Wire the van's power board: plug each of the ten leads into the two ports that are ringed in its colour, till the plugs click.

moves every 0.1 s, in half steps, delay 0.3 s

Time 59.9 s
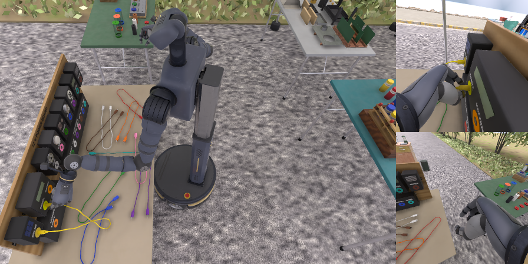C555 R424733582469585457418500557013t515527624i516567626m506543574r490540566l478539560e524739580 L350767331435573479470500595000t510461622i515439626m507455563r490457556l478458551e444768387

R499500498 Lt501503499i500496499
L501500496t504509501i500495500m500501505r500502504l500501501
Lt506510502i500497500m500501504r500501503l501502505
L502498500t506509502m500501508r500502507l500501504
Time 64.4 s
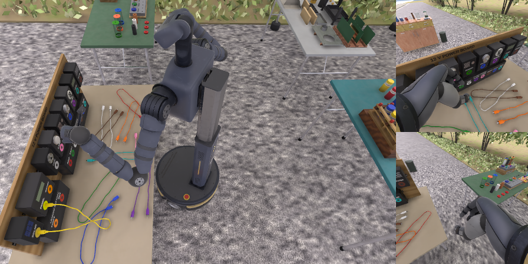C555 R453733590463585463429500570013t515527624i516567626m506543574r490540566l478539560e548739572 L371733410504585553600500492014t515474624i515433626m507457574r490460566l479461560e444752361

R502500500 L500500500 B473502420
L500500500 B473502420
B474502419
B474502421
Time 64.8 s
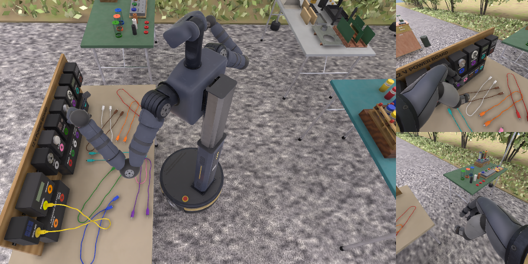C555 R488733593456585471445500583013t515527624i516567626m506543574r490540566l478539560e581739554 L372733432515585551596500472014t515474624i515433626m507457574r490460566l479461560e434752371

B475502425
B477502430
B479502437
B481501446
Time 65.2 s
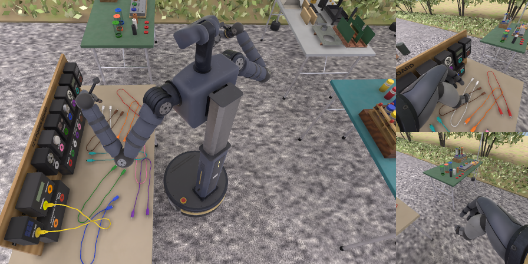C555 R531733587450585482466500594013t515527624i516567626m506543574r490540566l478539560e611739528 L380733458526585546587500451014t515474624i515433626m507457574r490460566l479461560e425752384

R496500499 L498502500 B484501454
B488501463
L498500500 B491501472
R497500503 L498500500 B494501483
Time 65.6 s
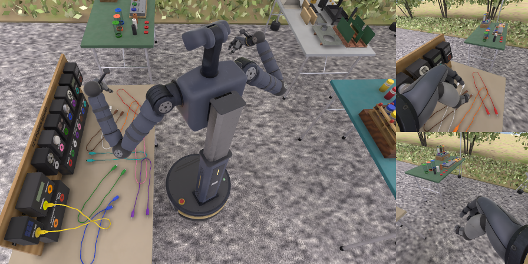C555 R566733574448585493486500599013t515527624i516567626m506543574r490540566l478539560e631739501 L391733479535585540575500434014t515474624i515433626m507457574r490460566l479461560e420752396

R495500503500498500500 B498501491
L499502498 B500501488
B500501473
R502502500 L500500502 B500501455
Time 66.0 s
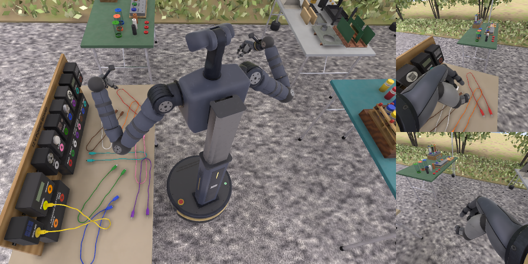C555 R577733567447585497493500600013t515527624i516567626m506543574r490540566l478539560e638739488 L396733485538585537570500428014t515474624i515433626m507457574r490460566l479461560e419752401

R506500499 L503498503 B500501441
R506500499 B500501434
B500501432
R500500498 L500500500 B501501437
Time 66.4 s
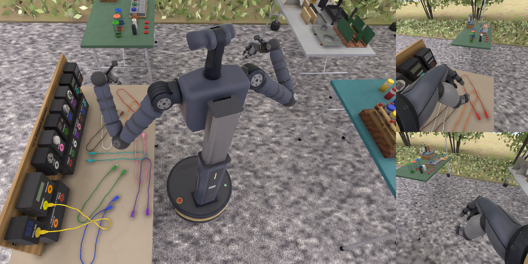C555 R588733562447585501502500600013t515527624i516567626m506543574r490540566l478539560e641739480 L401733497541585534563500422014t515474624i515433626m507457574r490460566l479461560e417752409

B501501447
R498500500 B500501461
R498500501 B500501478
L499500498
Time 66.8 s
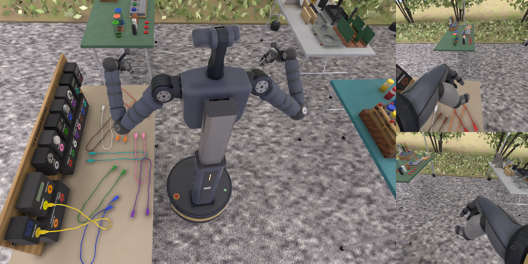C555 R613733548448585511521500598013t515527624i516567626m506543574r490540566l478539560e648739457 L416733520547585525547500412014t515474624i515433626m507457574r490460566l479461560e414752431

R496498501 L495500497
hold
hold
hold
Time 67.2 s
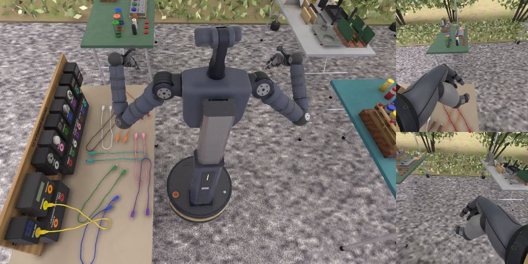C555 R619733543449585514527500596013t515527624i516567626m506543574r490540566l478539560e650739448 L421733526548585522542500409014t515474624i515433626m507457574r490460566l479461560e415752440

hold
L497504495500502500500 B500500500
L494510490500508500500
L489516485500524498500
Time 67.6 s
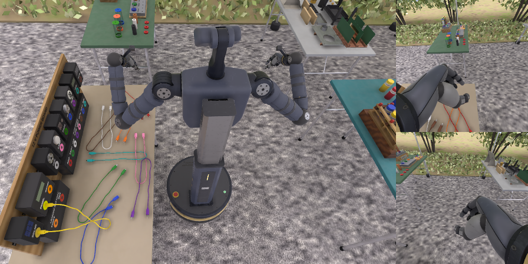C555 R618733543449585514526500596013t515527624i516567626m506543574r490540566l478539560e650739448 L421733526548585522542500409014t515474624i515433626m507457574r490460566l479461560e415752439

L485524478501538496500
L480532471501548494500
L477538466501552494500
L476540463501554494500e480476481
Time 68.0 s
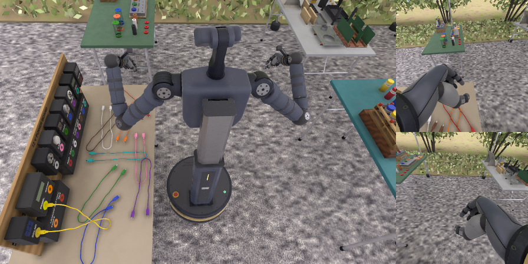C555 R618733543449585514526500596013t515527624i516567626m506543574r490540566l478539560e650739448 L419736523551584517531500405014t515474624i515433626m507457574r490460566l479461560e415753438

L476542461499554494500e464458469
L475544459499554496500e456446467
L475546457499554496500e455442475
L475548457497552495500e457438484
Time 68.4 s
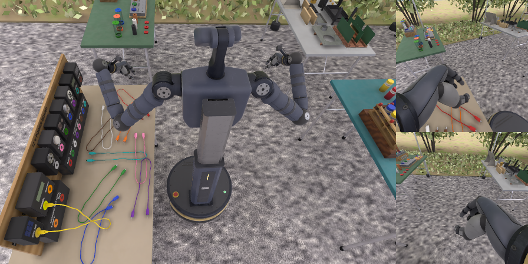C555 R618733543449585514526500596013t515527624i516567626m506543574r490540566l478539560e650739448 L415744515557582496493500400014t515474624i515433626m507457574r490460566l479461560e414751435

L475550457497552495500e456436494
L476550455497552495500e458434502
L478552454497552495500e460434513
L478552454497552497500e464434520
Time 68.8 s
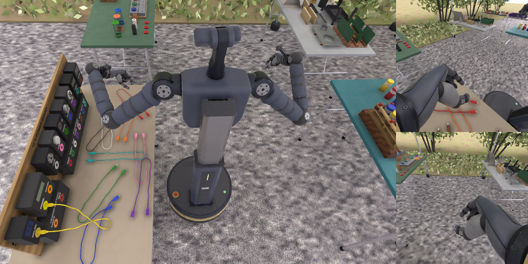C555 R618733543449585514526500596013t515527624i516567626m506543574r490540566l478539560e650739448 L410754505555579473456500410014t515474624i515433626m507457574r490460566l479461560e404738430

L478554454497552497500e466434531
L478556454497552497500e472444539
L479558452497552497500e482462541
L479558450496552499500e491482539
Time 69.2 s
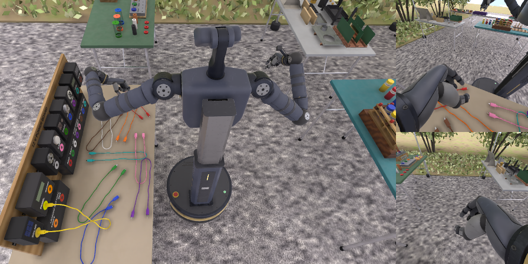C555 R618733543449585514526500596013t515527624i516567626m506543574r490540566l478539560e650739448 L404765494542577452425500434014t515474624i515433626m507457574r490460566l479461560e396725432

L479560448496550499500e498502533
L481562448496550499500e501510529
L481564448496550499500e502510527
L482566446494548501500e505514522
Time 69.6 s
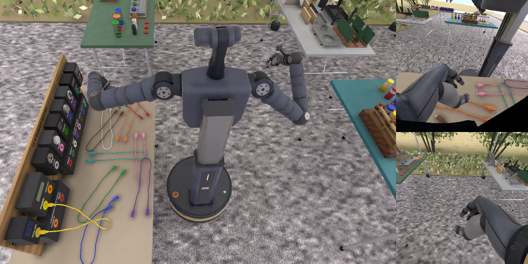C555 R618733543449585514526500596013t515527624i516567626m506543574r490540566l478539560e650739448 L399777484523574437406500466014t515474624i515433626m507457574r490460566l479461560e392716440

L484570447496544501500
L487568450498534500500
L490564456498522500500
L493552468
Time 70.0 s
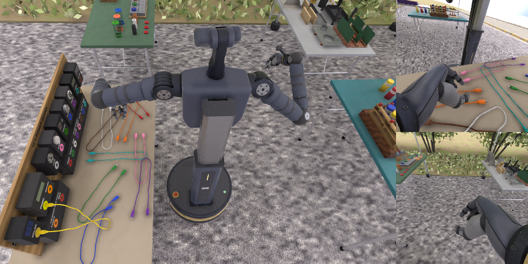C555 R618733543449585514526500596013t515527624i516567626m506543574r490540566l478539560e650739448 L394791472499571430400500501014t515474624i515433626m507457574r490460566l479461560e392719446

L495538478500504502500
L497522487
L499510494
hold
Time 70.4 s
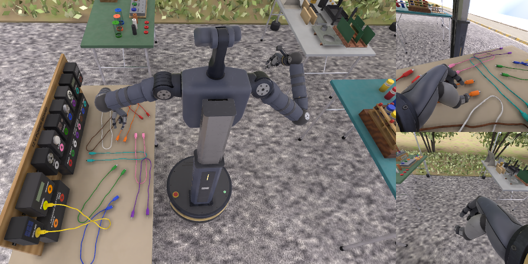C555 R618733543449585514526500596013t515527624i516567626m506543574r490540566l478539560e650739448 L392803464490571430401500515014t515474624i515433626m507457574r490460566l479461560e395725446

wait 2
L500500500
L499500498
L496504489500498500500
L495508476
L493518468500496500500
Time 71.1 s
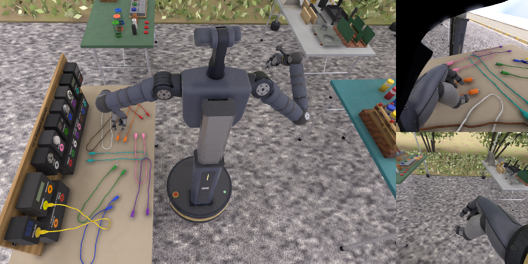C555 R618733543449585514526500596013t515527624i516567626m506543574r490540566l478539560e650739448 L391805462489571430401500515014t515474624i515433626m507457574r490460566l479461560e395726446

L491526467
L494530474500498500500
L495528485
L497522493
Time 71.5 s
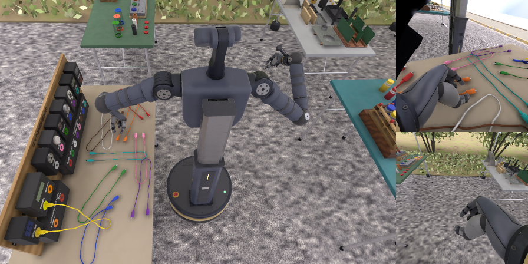C555 R618733543449585514526500596013t515527624i516567626m506543574r490540566l478539560e650739448 L391807459490571430401500514014t515474624i515433626m507457574r490460566l479461560e395726444

L500516498
hold
hold
Lt499497500i500505499
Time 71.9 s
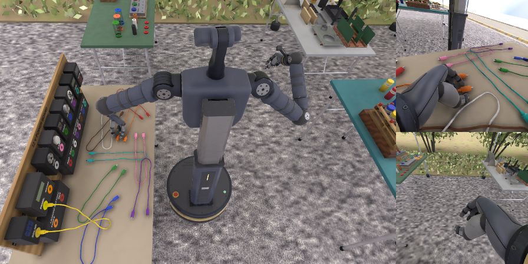C555 R618733543449585514526500596013t515527624i516567626m506543574r490540566l478539560e650739448 L389813454491571430401500512014t515474624i515433626m507457574r490460566l479461560e397729444

Lt499496500i500506500
Lt499496500
Lt499496500i500505500
Lt499496500i500506500
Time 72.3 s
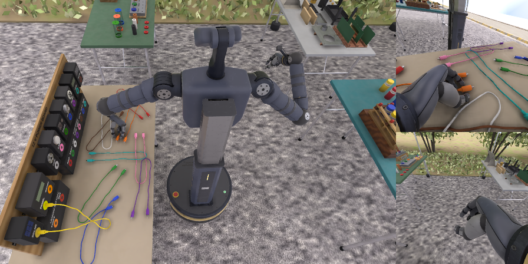C555 R618733543449585514526500596013t515527624i516567626m506543574r490540566l478539560e650739448 L390814454491571430401500513012t516473624i516435625m507457574r490460566l479461560e397730444

Lt499496500i500506500
Lt499495500
Lt500496499i501505498m500500499
Lt500491497i502510496m500500497r500500497l500500498
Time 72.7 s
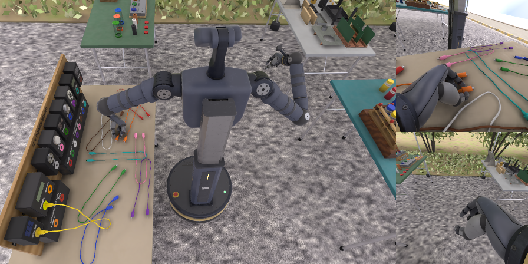C555 R618733543449585514526500596013t515527624i516567626m506543574r490540566l478539560e650739448 L390814454491570430401500513005t516469625i516441626m507457575r490460566l479461560e397730444

Lt500487495i502514494l501500497
Li502513495m500500497r500500497
Lt500487496i502513495m500500497r500500497l501499497
Li502513496m500500497r500500497
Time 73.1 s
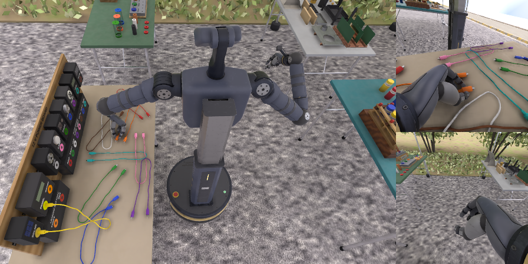C555 R618733543449585514526500596013t515527624i516567626m506543574r490540566l478539560e650739448 L390814454491571430401500513004t516468624i516443626m507456573r490460565l479461559e397730444

Lm500500497r500500497l500500498
Lm500500497r500500497l500500498
L500500500
L500490500m500500497r500499497l500499498
L500476498t500488497i502510496m500500497l500499498
L500448492t500492498i501507498m500500497
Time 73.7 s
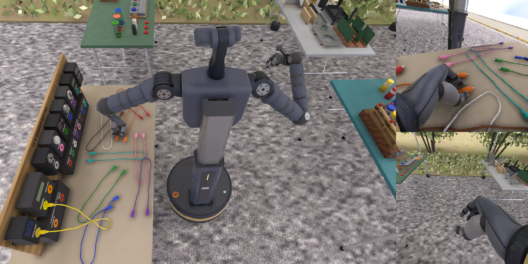C555 R618733543449585514526500596013t515527624i516567626m506543574r490540566l478539560e650739448 L390814454491571430401500513003t516468624i516443626m507456567r490460560l479461554e397730444

L502422482500502498500t501493498i501505498m500499499r499498499l500499499
L501406469500508498500i501506498r499498500l500499500
L502404457500514498500t501491498i501508497
L500410447499518496500t501490498i501510497r500499500
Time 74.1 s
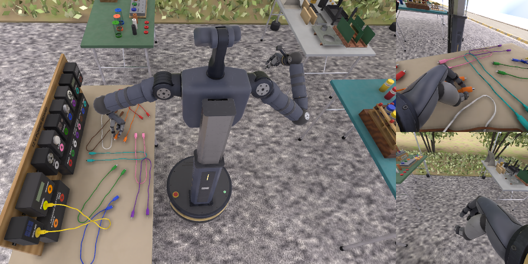C555 R618733543449585514526500596013t515527624i516567626m506543574r490540566l478539560e650739448 L390806453490571430401500513004t515468624i516443626m507456564r490459557l479459552e395725442

L499418436497520495500t502489497i502511496m500500499l500500499e492350550
L493430424497524495500t502487496i502512496r500500499
L489442415499526496500t502486496i502513495r500500499
L487456407499526494500t501488496i501511496m500500499
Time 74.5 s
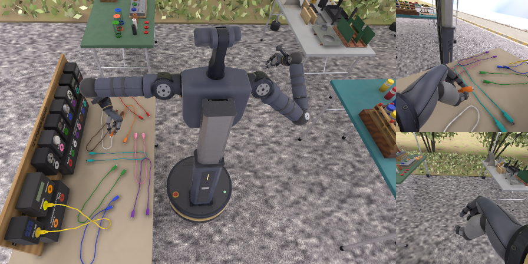C555 R618733543449585514526500596013t515527624i516567626m506543574r490540566l478539560e650739448 L390787444484571432403501525004t515468625i516443626m507455564r490457557l478459552e388696442

L483468406499526496500t501487496i502512496
L481480405497528495500t501488496i502511496
L479490405497528495500t501487496i502512496
L478500404497530495500i502513495
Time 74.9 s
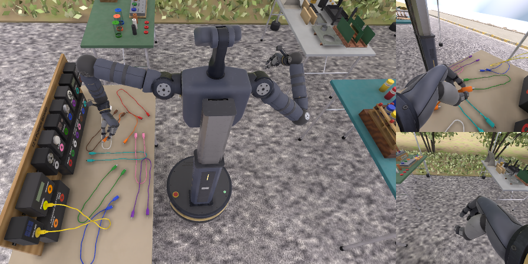C555 R618733543449585514526500596013t515527624i516567626m506543574r490540566l478539560e650739448 L387776426473571435410505543004t516468624i516443626m507455563r490457556l478459551e390672452

L478506404497530495500t502487496e499510512
L477512406497528497500e495524505
L475518406497528497500e491532494
L475524408497528497500e489542487
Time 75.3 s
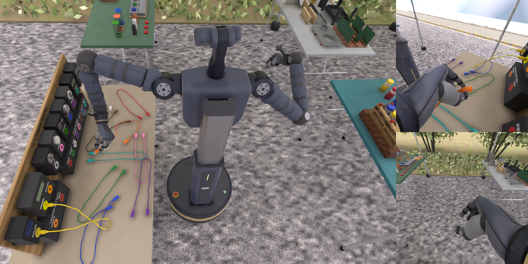C555 R618733543449585514526500596013t515527624i516567626m506543574r490540566l478539560e650739448 L382775405462571441421508561004t516468624i516443626m507455563r490457556l478459551e391667453

L473526407497528497500
L473528407497528497500
L474532410497528497500
L474534410497528497500
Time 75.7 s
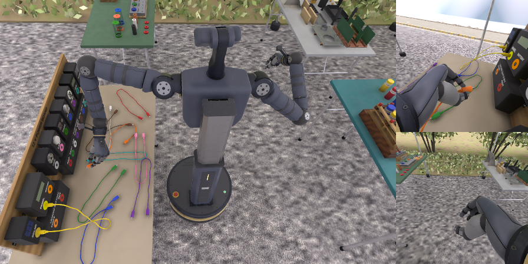C555 R618733543449585514526500596013t515527624i516567626m506543574r490540566l478539560e650739448 L377779386452571448436512576004t516468624i516443625m507455563r490457556l478459551e390674453

L472534409496528499500
L473536407496528499500
L475536408498528500500
L475536408496526499500
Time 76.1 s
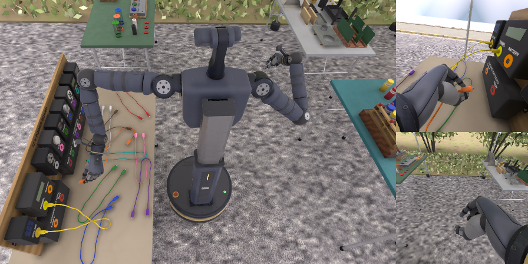C555 R618733543449585514526500596013t515527624i516567626m506543574r490540566l478539560e650739448 L372785369445571456450515586004t516468624i516443625m507455563r490457556l478459551e388686446

L475534406496526499500
L478532404498522500500
L479528405498516501500
L480520411500510502500
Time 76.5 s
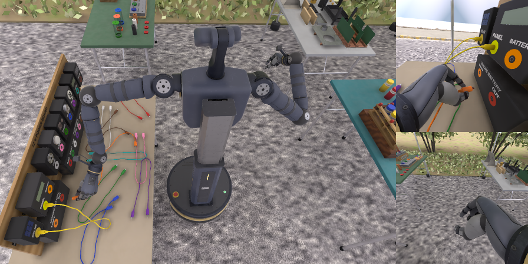C555 R618733543449585514526500596013t515527624i516567626m506543574r490540566l478539560e650739448 L365793347438571467471519594004t516468624i516443625m507455563r490457556l478459551e389700433

L484512422
L483504442t500487496i502514495
L482500463
L486496482t500489497i502512496
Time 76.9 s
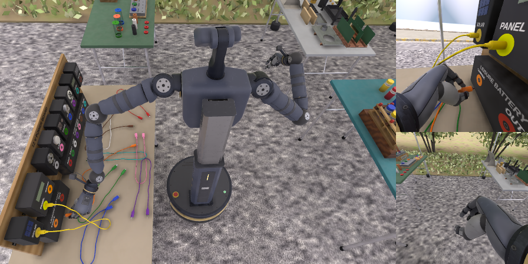C555 R618733543449585514526500596013t515527624i516567626m506543574r490540566l478539560e650739448 L361798327435571473481520596004t516468624i516443625m507455563r490457556l478459551e395712419

L491498494t500493498i501508498
Lt500494498i501507498m500500501r500500501l501500501
L500500500m500500502
Lr500500502l501500502
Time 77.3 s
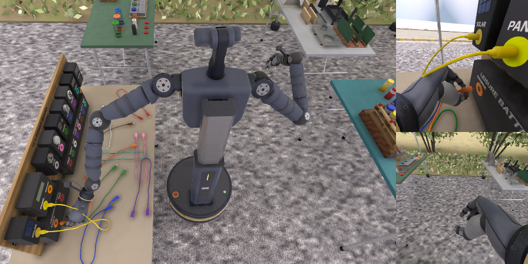C555 R618733543449585514526500596013t515527624i516567626m506543574r490540566l478539560e650739448 L358798320435571473481519596004t516468624i516443626m507455563r490457556l478459551e399717412

Li501506498m500501502
hold
hold
hold
L494502501498508500500
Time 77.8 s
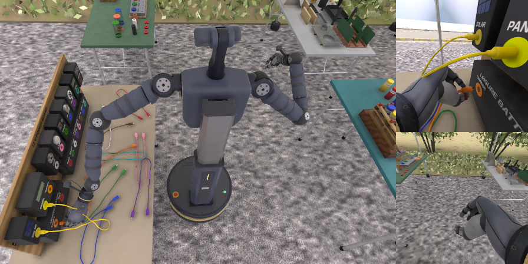C555 R618733543449585514526500596013t515527624i516567626m506543574r490540566l478539560e650739448 L358798320435571473481519596004t515469624i516443626m507456566r490457558l479459553e399717412

L487504501499514498500
L486504499500510498500
L486500499
L488500499500498500500
L489500502500496502500
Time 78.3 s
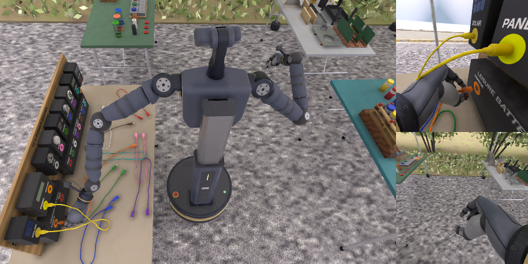C555 R618733543449585514526500596013t515527624i516567626m506543574r490540566l478539560e650739448 L356799320434571476487520597004t515469624i516443626m507456566r490457559l479459553e400717411

L491500502
L494500501t502492498i501508497r500501500
Lt502491498i501510497m500499499r500500499l500500499
Lt503489497i502511496m500499498r500500498
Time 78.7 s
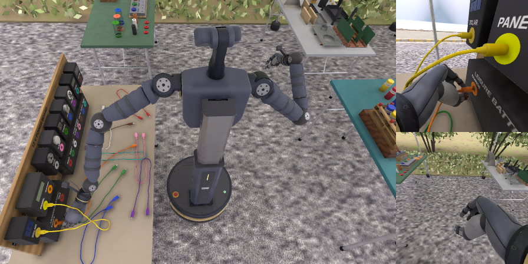C555 R618733543449585514526500596013t515527624i516567626m506543574r490540566l478539560e650739448 L354799320434571475485520597004t514468624i516443626m507456566r490457559l479459553e401718411

Lt503488497i502512496
Lt503487497m500500498l500500499
L494498501500500500500t504479493i504520492m499500500
Lt505470487i506529485
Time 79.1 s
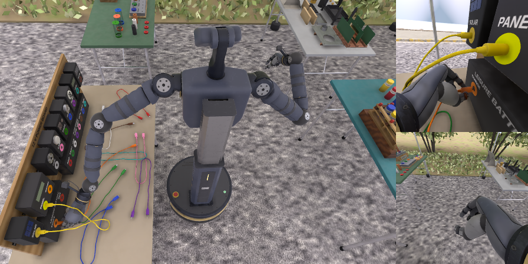C555 R618733543449585514526500596013t515527624i516567626m506543574r490540566l478539560e650739448 L354799320434571475485520597004t514468624i516443626m507455564r490458557l478459552e401718411

L491498502500498500500t505470487i505530484
L489500504500496502500i502531483m500500499
L487500503500492502500t507471488i505531484r500499499
L485500505500492502500t508470487
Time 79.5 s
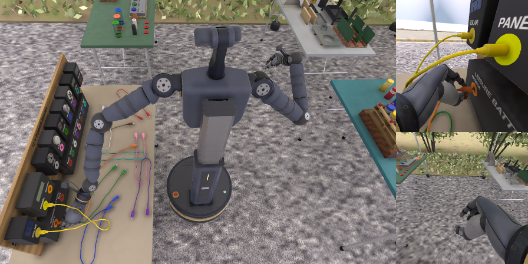C555 R618733543449585514526500596013t515527624i516567626m506543574r490540566l478539560e650739448 L354799320434571475485520597002t514466624i518443626m506455564r490458557l478459551e401718411

L483500504500494502500
hold
hold
Lt511471487
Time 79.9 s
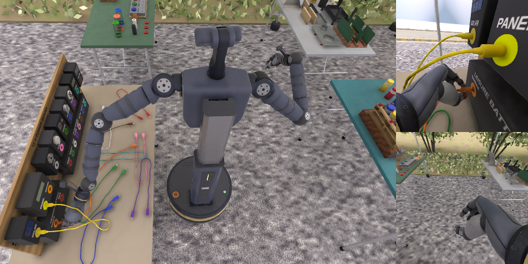C555 R619733543449585514526500596013t515527624i516567626m506543574r490540566l478539560e650739448 L354799320435570471479520596002t512466624i516443626m506455563r490457556l478459551e400719412

hold
L485500505500500502500
L482502506501496502500
L480502508501496502500
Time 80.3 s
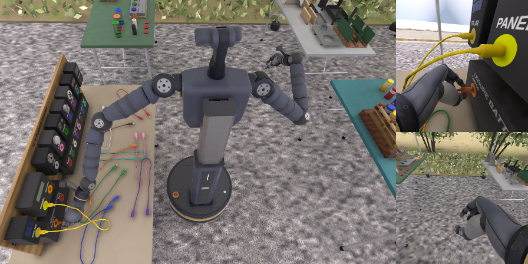C555 R619733543449585514526500596013t515527624i516567626m506543574r490540566l478539560e650739448 L354799320435570471478520596002t512466624i516443626m506455563r490457556l478459551e400719412

L478500507500496502500
L478500505t511471487i506531484
hold
hold
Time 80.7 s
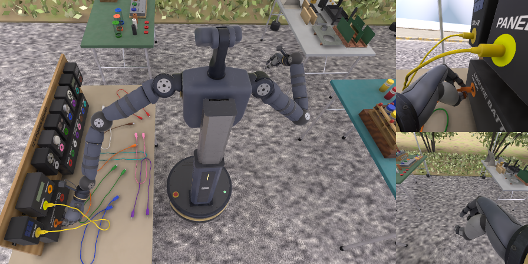C555 R619733543449585514526500596013t515527624i516567626m506543574r490540566l478539560e650739448 L353799320435570469475519595001t512465623i516443626m506455563r490457556l478459551e400719413

L479500503500500502500
L476500505500496502500
L474500504t512471487i506530484
L474500504500498502500
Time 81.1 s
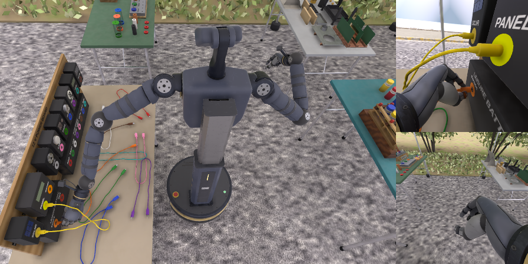C555 R619733543449585514526500596013t515527624i516567626m506543574r490540566l478539560e650739448 L353799320436570468474519595002t513465624i516443626m506455563r490457556l478459551e400720413

Lt506471488i506531484
hold
hold
L476500505500502502500
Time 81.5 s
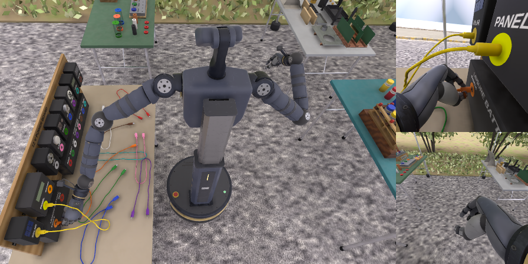C555 R619734544449585514526500596013t515527624i516567626m506543574r490540566l478539560e650739448 L353799321437570466470519594001t512465623i516443626m506455563r490457556l478459551e400720414

L478500505
hold
hold
L476500507
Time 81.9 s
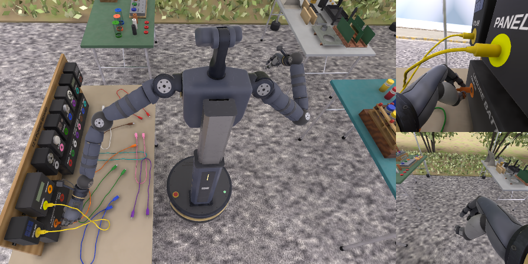C555 R619733543449585514526500596013t515527624i516567626m506543574r490540566l478539560e650739448 L352799320437569465470519593000t509464623i516442626m506455563r490457556l478459551e400720414

L473500508500498502500
Lt510473488
L471502508500498502500t509473488
L471502508
hold
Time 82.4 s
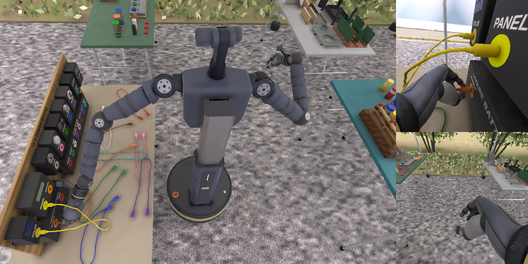C555 R619733543449585514526500596013t515527624i516567626m506543574r490540566l478539560e650739448 L352799320437569464469520593000t509464623i516442626m506455563r490457556l478459551e400720414

L473502508501502502500
hold
Lt510476490i506531485
L480502508t505488496i503516494
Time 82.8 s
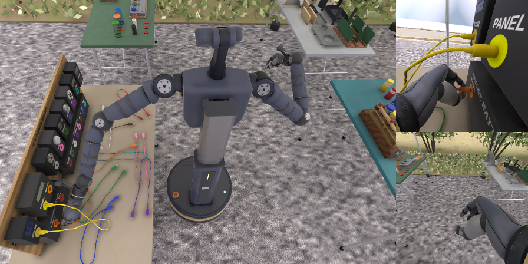C555 R619733543449585514526500596013t515527624i516567626m506543574r490540566l478539560e650739448 L352799320438569463467520592000t508463622i516442626m506455563r490457556l478459551e400721414

L486500505500502500500t500501500i501500500
L493500504t500502500i500499500
L498500501t500504500i499499499
L502500500500500500500t500504500i499498499
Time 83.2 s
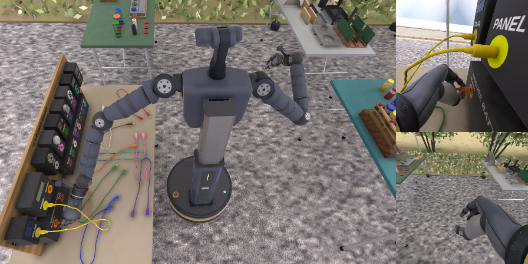C555 R619733543449585514526500596013t515527624i516567626m506543574r490540566l478539560e650739448 L352799320437568463466519592000t508463622i516441626m506455563r490457556l478459551e400720414

Lt503508501i500493499m500501503r500502502l500501502
R500500500 L502498499t505507502i499494500m500502504r500503504l501503503
L503500497t506505502m500501507r500502507l501502505
Li499500500m500500504
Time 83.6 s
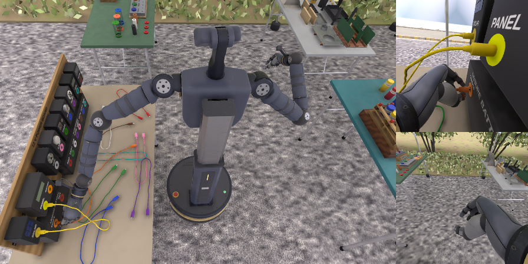C555 R618733543449585514527500596013t515527624i516567626m506543574r490540566l478539560e650739448 L352799321437569463467519592004t507466622i516438626m506455563r490457556l478459551e399720415

L500500500t503501501m500500503r500501503l500500503
Lm500500502r500500502
R502500500 L500500502500502500500m500500502r500500502l500500502
L500502500500506502500t501500500m500500502r500500502
